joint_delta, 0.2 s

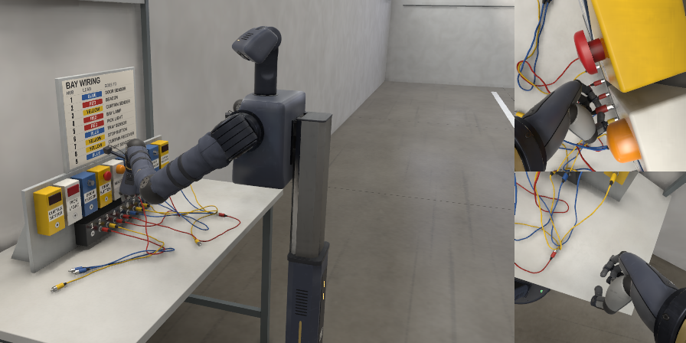R joints -34 66 42 110 78 -95 17, 311 -490 209, -50 21 -84, 84 -12 -53, 10, tips 18 29 107, 17 65 108, 6 43 75, -10 40 66, -22 39 60. L joints 52 -2 -53 69 33 -88 156, 614 -86 142, 35 -67 -65, 5 -68 73, 3, tips 18 -34 106, 18 -58 108, 7 -45 63, -11 -44 55, -22 -42 50. Torso joints 830. Base. Camera -420 1534 803, 29 -91 -29, -95 -31 2

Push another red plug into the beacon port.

R502504493496500505501501t500499500i500500500m500500500r500500500l500500500 L516499489473516518496497t503486493i503514492m500500500r500500500l500500501 T501
